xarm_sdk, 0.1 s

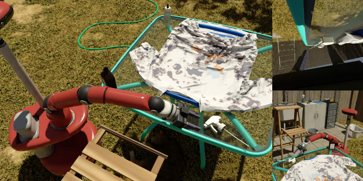R 773 -471 759, 78 -41 -47, 43 90 -7, 57. Camera 413 -899 1633, 13 63 -77, 96 -28 -7
arm.set_servo_cartesian([773.1, -471.3, 758.7, -171.5, 61.6, 162.0])
arm.set_gripper_position(440)

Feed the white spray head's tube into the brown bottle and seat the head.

arm.set_servo_cartesian([793.9, -467.3, 741.4, -171.1, 63.5, 162.8])
arm.set_gripper_position(432)
